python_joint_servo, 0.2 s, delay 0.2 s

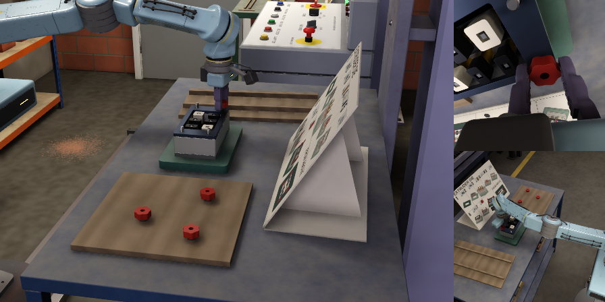R joints -19 79 -69 41 35 102 140, 769 21 98, 0 0 -100, 20 98 0, 29. Torso joints 575. Base. Camera 1025 -1317 615, -16 89 -43, 98 18 0
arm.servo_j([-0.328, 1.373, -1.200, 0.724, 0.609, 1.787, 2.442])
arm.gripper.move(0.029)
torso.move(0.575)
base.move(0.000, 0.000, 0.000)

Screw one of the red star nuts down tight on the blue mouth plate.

arm.servo_j([-0.270, 1.365, -1.088, 0.620, 0.509, 1.776, 2.001])
arm.gripper.move(0.044)
